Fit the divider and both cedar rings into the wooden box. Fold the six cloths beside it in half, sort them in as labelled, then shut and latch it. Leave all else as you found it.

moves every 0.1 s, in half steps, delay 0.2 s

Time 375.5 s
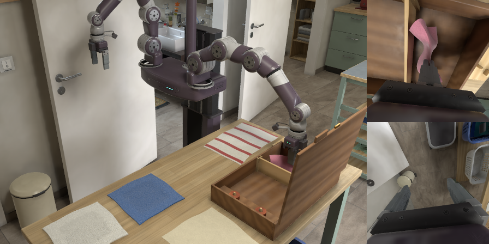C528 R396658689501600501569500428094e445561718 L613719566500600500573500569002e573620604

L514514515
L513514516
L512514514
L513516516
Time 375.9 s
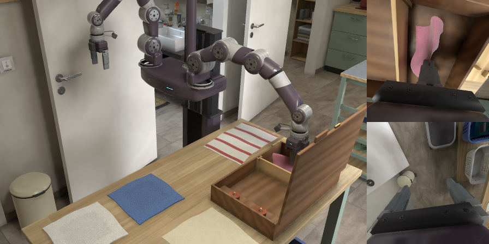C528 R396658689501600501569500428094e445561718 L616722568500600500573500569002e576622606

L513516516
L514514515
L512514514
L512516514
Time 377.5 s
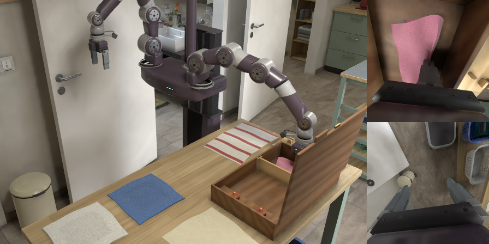C528 R396658689501600501569500428094e445561718 L625734577500600500573500569002e582633610

hold
hold
hold
L498494501
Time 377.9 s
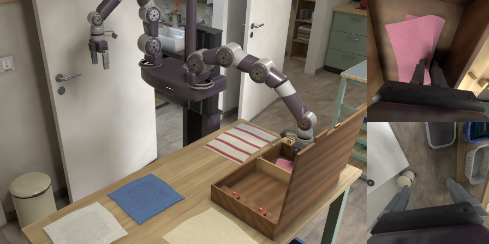C528 R396658689501600501569500428094e445561718 L625734577500600500573501569020e582633610

L502480504
L503460505500500500522
L499434507
L488418508500500500524
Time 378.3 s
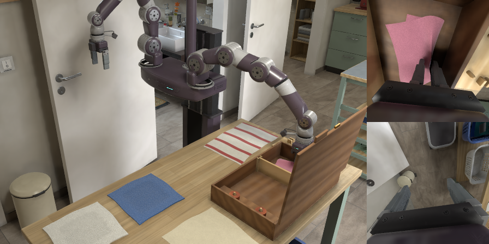C528 R396658689501600501569500428094e445561718 L625728578500600500573500569042e581630610

L475420504
L462434499502500499517
L455442496
L458448497
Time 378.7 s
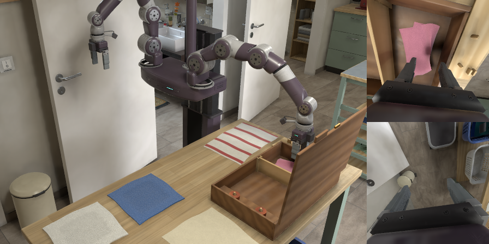C528 R396658689501600501569500428094e445561718 L621715578501600499573500569075e577615612

L472468498
hold
hold
L499498503
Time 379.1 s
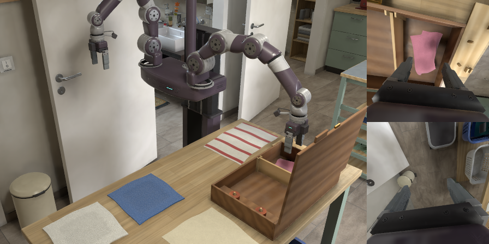C528 R396658689501600501569500428094e445561718 L615708578501600500573499569075e573608612

hold
R496502502500498500500 L492494502
R497506495500490500500 L460488500
R499510485500482500497 L425482502
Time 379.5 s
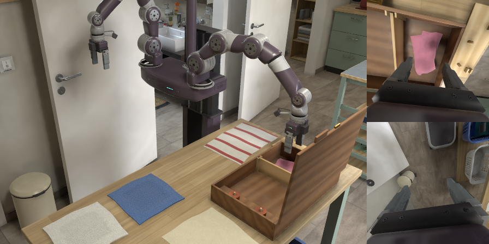C528 R396658689501600501570500428094e445561718 L615708578500600500573500569075e573607612

R499512480500478500500 L407478502
R499514480499476498500 L403476502
R499514480499476498500 L403476500499500503500
R499512480498476501497 L404478501499500503503
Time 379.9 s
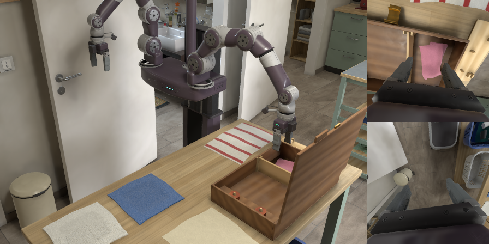C528 R397661685501600501581500441091e443562716 L595703578501600500573499569075e563597613

R501512479498476501500 L404478501
R502512481498476501500 L404478501
R500512482500476500500 L404478501
R500512482500476500497 L403476504
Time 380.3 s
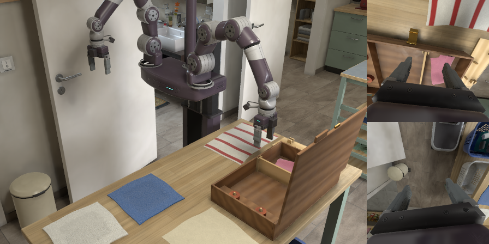C528 R397663680500600501589500455088e441563713 L578700578501600500572500569078e551589614

R500514482499478498500 L403476504
R500512482497478499500 L404476501
R500512482498476501500 L404478501
R502512481498476501496 L404478501499498503500
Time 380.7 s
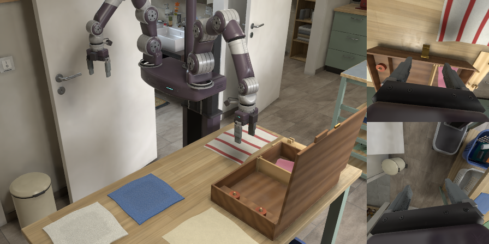C528 R397666676501600501596500471085e438564710 L559695578501600500573499569078e539582616

R502512481500476500500 L403478504
R502512481500476500500 L404478506
R502512481498476501500 L403480509
R502512481498478501500 L403482511
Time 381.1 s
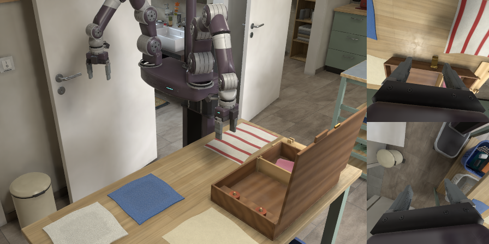C528 R397669672500600501599500488081e436565707 L539691579501600499572499570078e529578620

R505512479500478500500 L404486518
R511514477500476500500 L403490525
R514514475497476499500 L404492531
R514514475497476499500 L404494535
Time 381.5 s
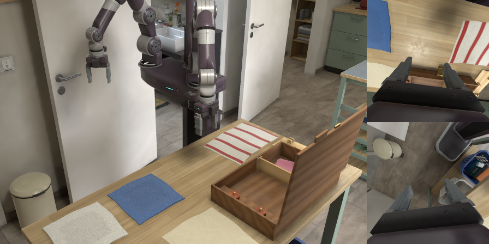C528 R398672667500600501600500505081e435567703 L519688582502600500572499570078e519575624

R512514476500478500500 L403494538500500504500
R512514476500478500500 L404496540
R513514473500476500500 L404496540
R513514473498476501500 L402496541
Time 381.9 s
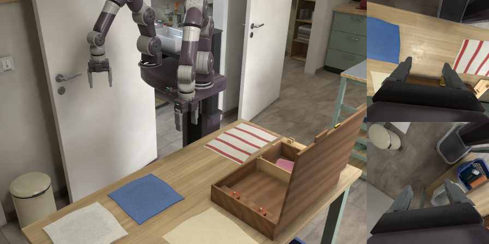C528 R401675661500600501598500522081e434568699 L499687589501600499572500570078e512574629

R514514475498476501500 L402496541
R514514475499476498500 L404496540
R514514475499476498500 L404496540502500504500
R512514476500478500500 L404496540
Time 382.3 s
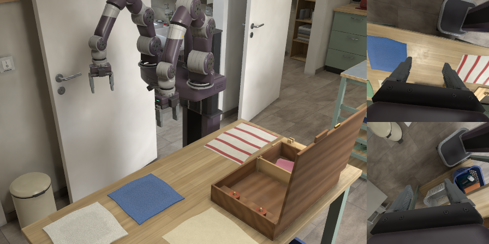C528 R404678655500600500592500539081e433571694 L479687597502600499572500570078e503574632

R511514474498478501500 L404496540
R514514475498476501500 L404496540
R514514475500476500500 L403496543
R514512475500476500500 L403496543
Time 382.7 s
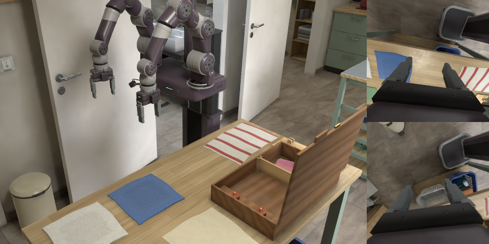C528 R406682649500600500584500555081e433573689 L459686605501600499572500570078e494576634

R513512473498476501500 L404496540
R512512476497478499500 L410496539
R509508487 L442498527
R505502497500496500500
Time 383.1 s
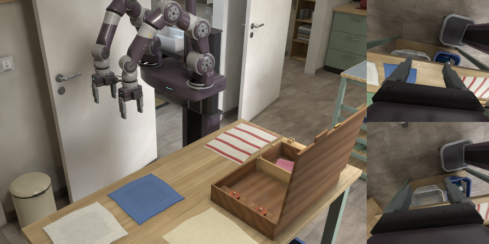C528 R409685644500600500573500568081e433576685 L440686613501600499572500570078e483579636

hold
hold
R503498501
hold
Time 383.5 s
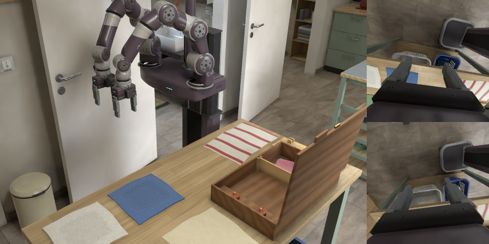C528 R409685643500600500572500570081e433576684 L437686614501600499572500570078e482580637

hold
L502500499
hold
hold
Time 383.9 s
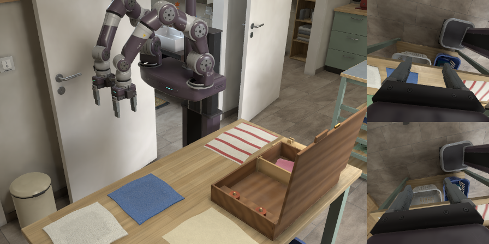C528 R409685643500600500572500570081e433576684 L437686614500600500572500570078e482580636

L501498502
hold
R501502502 L501502502
R501514502e499516498 L501514502e499514498
R501530502e499532498 L501530502e499530498
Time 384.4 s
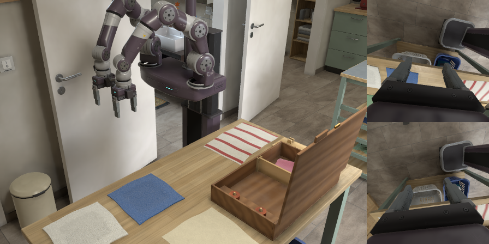C528 R409686643500600500572500570081e433576684 L437686614500600500572500570078e481580636

R503544501e498544496 L503544501e496542497
R502548499e497544495 L503548501e496544497
R500544500e498542496 L501542502e497542499
R501536502e500538500 L501536502e500538500
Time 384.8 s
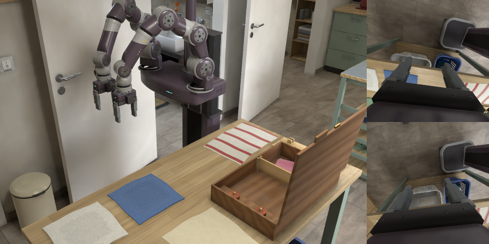C528 R409694643500600500572500569081e432584683 L437695614501600500572500570078e481588636

R502532504e501536502 L502534504e500536500
R504534503e500538500 L503534501e500538500
R503536501e500538500 L503536501e500538500
R500534500e500538500 L501534502e502538499
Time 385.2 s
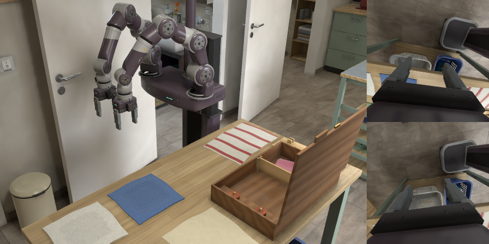C528 R409702643500600500572500569081e432592683 L437703614500600500572500570078e480596636

R500526500e503534505 L501526502e505534502
hold
hold
hold
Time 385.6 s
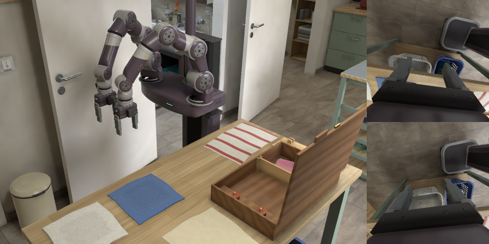C528 R409708643500600500572500569081e433599684 L437709614501600500572500570078e481602636

hold
R501500502
B499500500
B494500500
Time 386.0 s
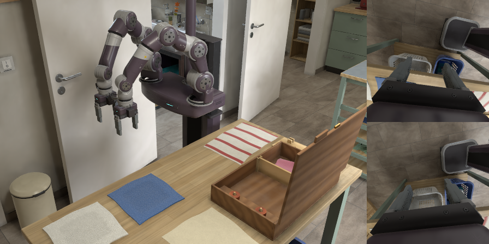C528 R409708643500600500572500570081e433598684 L437709614500600500572500570078e481602636

B485500500
B475499501
B465499501
B456499501
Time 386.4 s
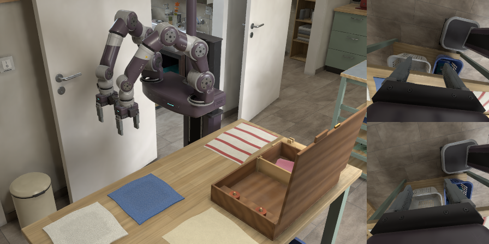C528 R413708646500600500572499570081e437598688 L441709618501600500572500570078e486602640

B448499501
B442498502
B437498502
B433498502
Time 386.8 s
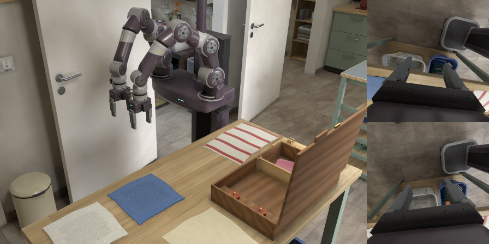C528 R428708662500600500572500570081e452598703 L456709633500600500572500570078e501602655

B430499502
B429499502
B430498502
B433498502
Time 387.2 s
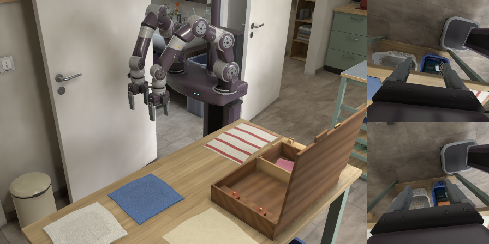C528 R449708682500600500571500570081e472598723 L477708653500600500571500570078e521602676

B437498502
B442499501
B449499501
B456499501
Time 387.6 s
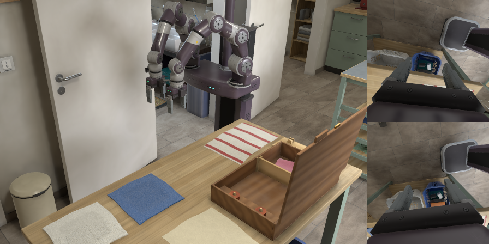C528 R468708701500600500571500571081e491598742 L497708673500600499571500571078e540602695

B465499501
B475499501
B485500501
B492501500
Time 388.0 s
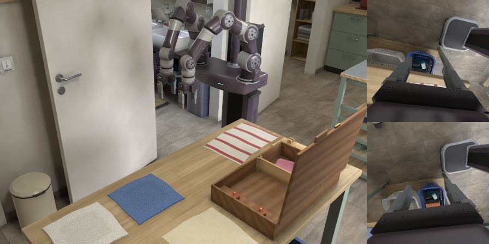C528 R480708712500600500571500571081e501598753 L508708684500600499571500571078e551602706

B490507500
B479515500
B466524500
B458528500
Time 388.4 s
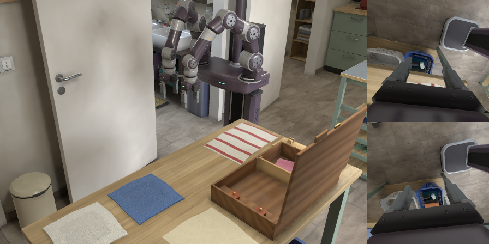C528 R483709713501600500571499571081e507598755 L512709685501600500570499571078e557602708

B457529500
B464524500
B475517500
B489508500
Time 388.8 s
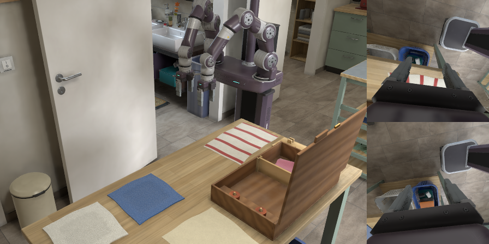C528 R507707718499600500571501571081e528598759 L536708690500600499571501571078e577602712

B499507500
B503515500
B503527499
B502539499
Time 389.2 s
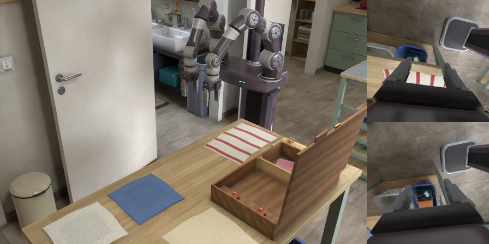C528 R509708717501600500571500571081e533598757 L537709688501600499571500571078e582602710

B502549500
B503557500
B504562499
B504566499
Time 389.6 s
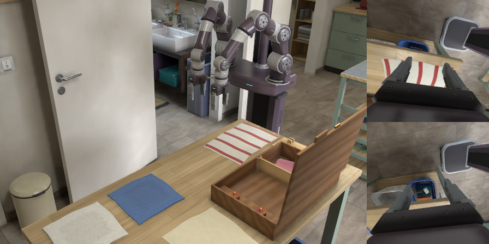C528 R523708701500600500571500571081e546598742 L552708673500600499571500571078e595602696

B504567500
B504567500
B504565499
B504561499
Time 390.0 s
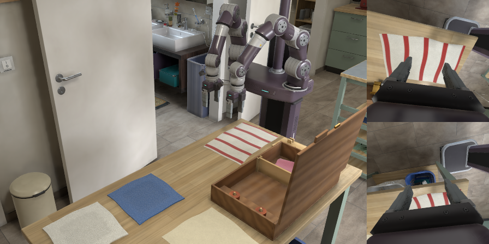C528 R541708680500600500571500571081e564598722 L570709652500600500571500571078e613602675

B504554500
B503545500
B502535500
B501524500
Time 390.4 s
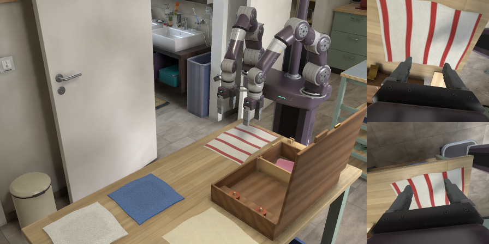C528 R557708662500600500571500571081e579598704 L585709634500600500571500571078e629602657

B501512500
hold
hold
hold
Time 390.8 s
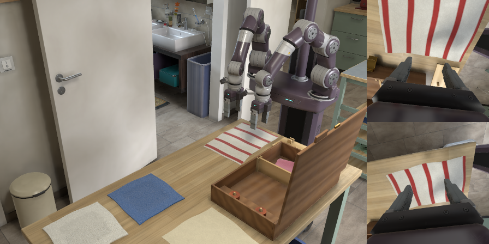C528 R561708658500600500571500571081e583598699 L590709629500600500571500571078e633602652

hold
hold
hold
hold
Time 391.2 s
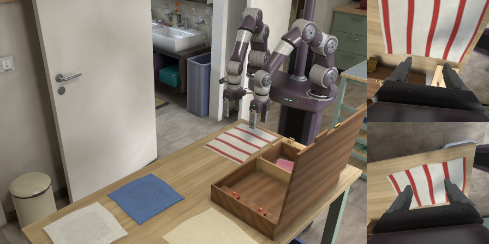C528 R561708658500600500571500571081e583598699 L589709629500600500571500571078e633602652

hold
R496532500 L498532501
R494566496 L496566500
R491584496 L493582499
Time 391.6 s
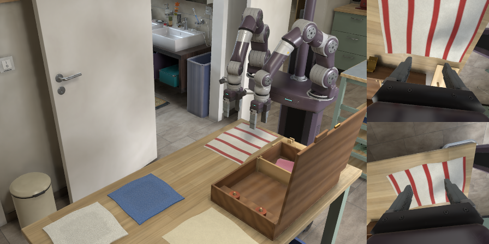C528 R561710658500600500571500571081e583600698 L589711629500600499571500571078e632603651

R491584496498498501500 L492580497501498502500
R492584497 L494580501
R493576499 L496574502
R496546502 L499548503
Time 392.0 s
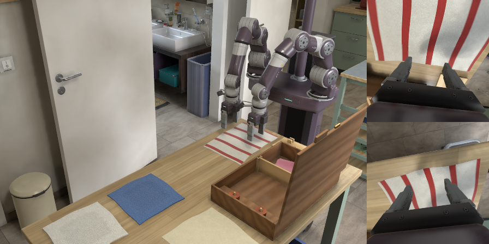C528 R558728657500600500570500571081e577611689 L587728629501600500570499571078e623614647

R500516500
R503500501
hold
hold
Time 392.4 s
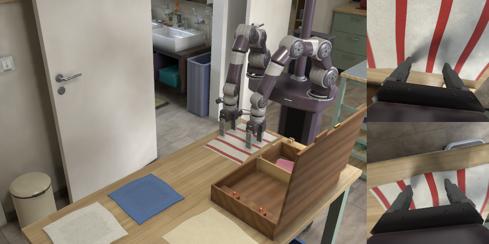C528 R558735657500600500570500571081e575615686 L587735629500600500570500571078e620618646

hold
R500500500 L500500500
R501502502 L501504502
R501506502 L501506502
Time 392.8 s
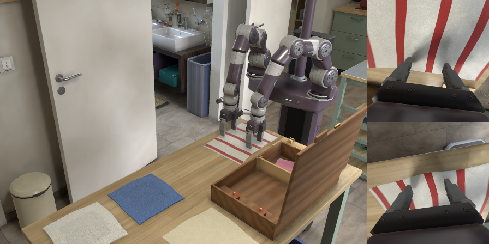C528 R558735657500600500570500571081e575615686 L587735629500600500570500571078e620618646

R501508502 L501506502
R503506501 L501506502
R503506501 L503506501
R500506500 L503506501
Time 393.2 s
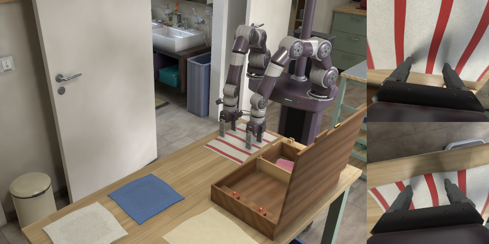C528 R558736657500600500570500571081e574617685 L587736629500600500570500571078e620620646

R500506500 L501506502
R500506500 L501506502
R501506502 L501508502
R501496502 L501498502
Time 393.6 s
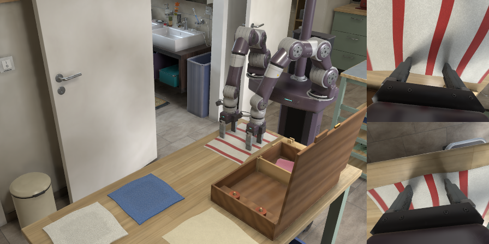C528 R558738657500600500570500571081e574618685 L587737629500600500570500571078e619621645

hold
hold
hold
hold
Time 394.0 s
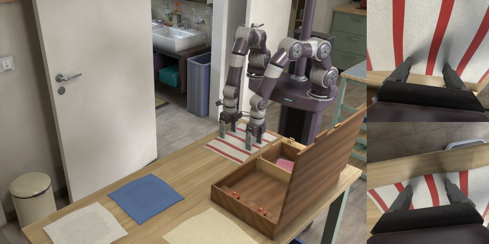C528 R558738657500600500570500571081e574618685 L587737629500600500570500571078e619620645

hold
L502500499
R503502501 L502502499
R503504501 L503504501
R501504502
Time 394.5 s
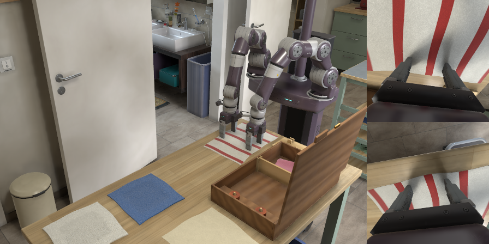C528 R558738657500600500570500571081e574618685 L587737629500600500570500571078e619621645

R501504502
hold
hold
R501504502500500500497
R501504502500500500492 L501504502498500501495
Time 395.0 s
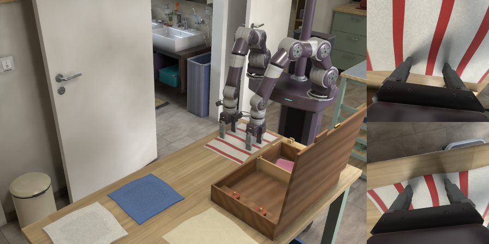C528 R558738657500600500570500571081e574618685 L587737629500600500570500571078e619621645

hold
hold
hold
R500502500498500501493 L502504499500500500493
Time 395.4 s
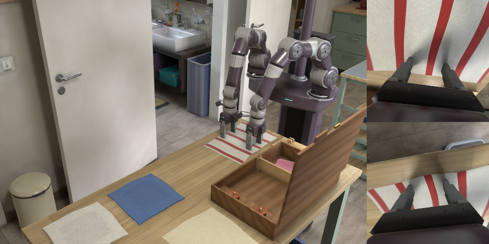C528 R558738657500600500570500571073e574618684 L587737629500600500570500571073e619621645

hold
R501504502
hold
R501504502500500500493 L500502500499500503493
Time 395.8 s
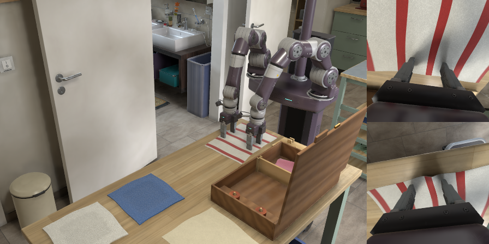C528 R558738657500600500570500571066e574618685 L587737629501600500570499571066e619621645

hold
L501504502
hold
R500502500498500501493 L500504500500500500493
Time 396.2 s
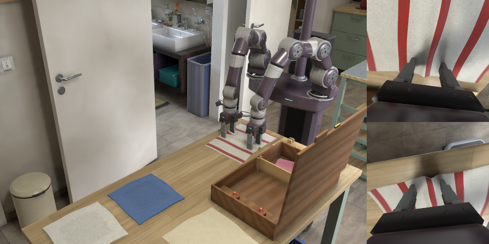C528 R558738657501600500570499571060e574618685 L587737629500600500570500571059e619621645

hold
R500504500
hold
R500504500501500502493 L501502502498500501493
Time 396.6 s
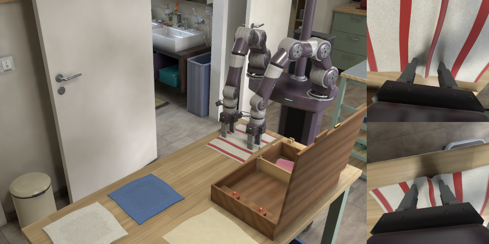C528 R558738657501600500570500571053e574618685 L587737629500600501570499571053e619621645

hold
L503504501
hold
R501502502498500501493 L501504502500500500493
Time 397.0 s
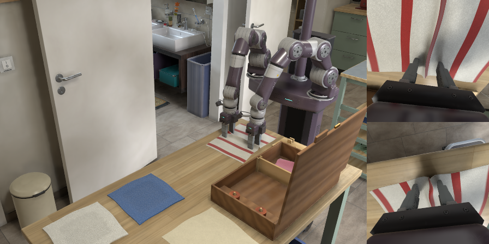C528 R558738657500600501570500571046e574618684 L587737629500600500570500571046e619621645

hold
R501504502
hold
R501504502500500500493 L500502500498500501494
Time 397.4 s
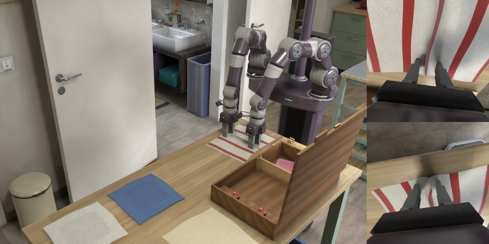C528 R558738657500600500570500571040e574618684 L587737629501600500570499571039e619621645

hold
L502504499
L502504499501500502500
R501504502498500501493 L503504501501500502492
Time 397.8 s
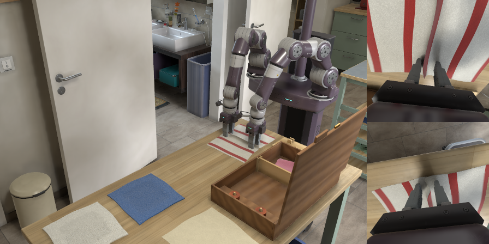C528 R558738657500600500570500571033e574618684 L587737629500600500570500571033e619621645

hold
R501504502500500500500
hold
R501504502500500500493 L501504502500500500494
